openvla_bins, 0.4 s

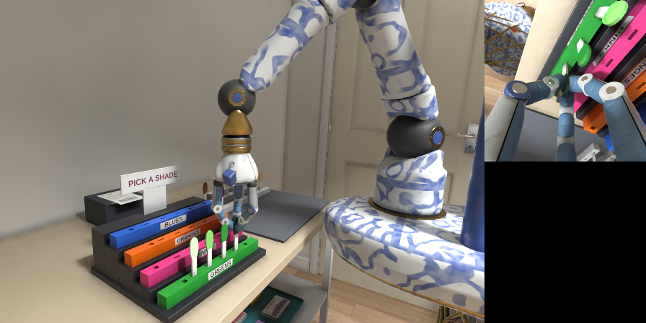R -13 128 597, -1 99 14, -81 -9 59, 0, tips 0 -7 146, 5 6 144, -6 6 144. Base. Camera 325, 3 -98 -18

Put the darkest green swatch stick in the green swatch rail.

128 128 128 129 127 129 16 128 128 128 128 128 128 128 128 128 128 128 128
